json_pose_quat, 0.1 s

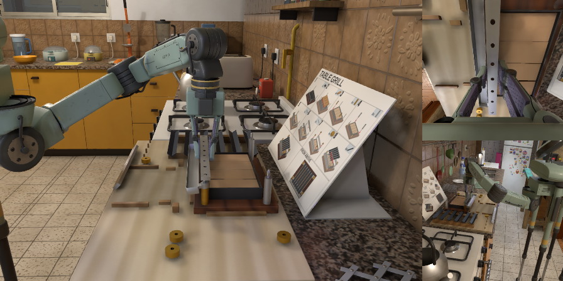R 667 -117 101, -1 1 -100, 97 -22 -1, 20. Base. Camera 481 -860 401, 25 91 -34, 97 -26 1
{"arm": {"position": [0.667, -0.117, 0.101], "rotation": [0.005, -0.782, -0.623, 0.001], "gripper": 0.020}, "base": [0.000, 0.000, 0.000]}

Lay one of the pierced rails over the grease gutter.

{"arm": {"position": [0.667, -0.117, 0.099], "rotation": [0.004, -0.782, -0.623, 0.001], "gripper": 0.011}}
